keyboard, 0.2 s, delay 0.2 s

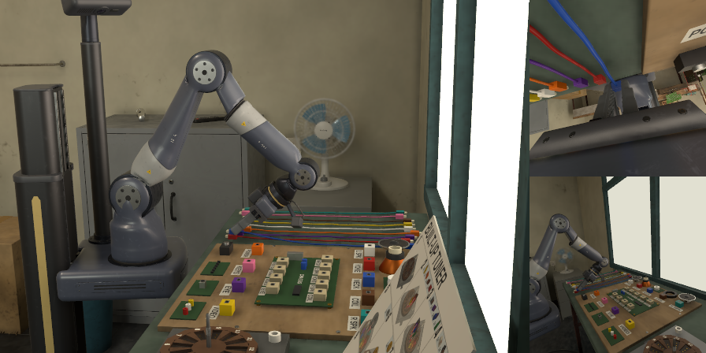R -78 499 1658, -75 64 15, -19 1 -98, 15. Base. Camera 1317, 0 22 98, 100 2 0

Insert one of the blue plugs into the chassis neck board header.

> a3 r54 w1 k1 l7 x15
